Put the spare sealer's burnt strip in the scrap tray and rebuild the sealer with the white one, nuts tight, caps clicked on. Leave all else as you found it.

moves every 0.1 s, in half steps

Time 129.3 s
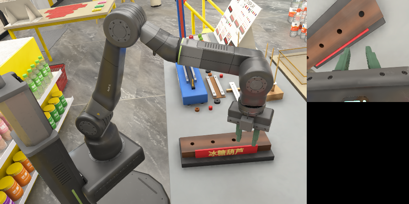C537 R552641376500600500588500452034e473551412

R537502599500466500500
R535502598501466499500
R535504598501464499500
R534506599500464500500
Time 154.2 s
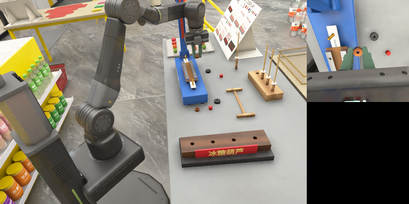C537 R533639523501600500600499503019e461555470

R432440538
R445462531
R463484520
R482500508
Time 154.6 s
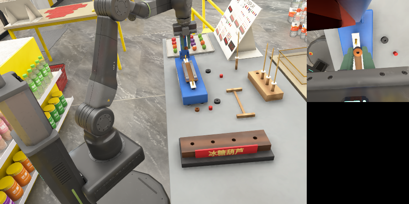C537 R522631529500600500600500503019e454551469

R494506500
R499504499
hold
hold
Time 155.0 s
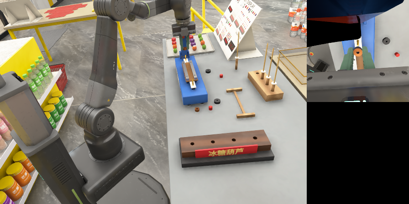C537 R521632530500600500600500502019e453551470

R499510499
R499520499
R499528499
R500530497
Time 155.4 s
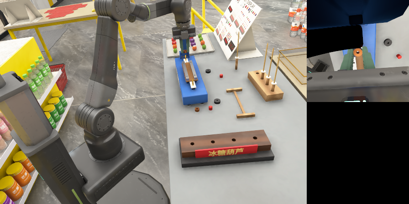C537 R521637530500600500600500503019e454552470

R500522497
R499514499
R499508499
R499508499
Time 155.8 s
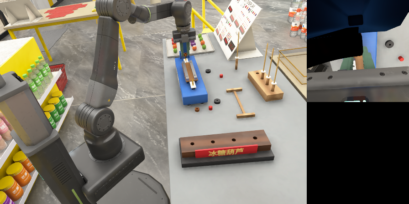C537 R521640530500600500600500503019e455553471

hold
hold
hold
R499506499
R499516499
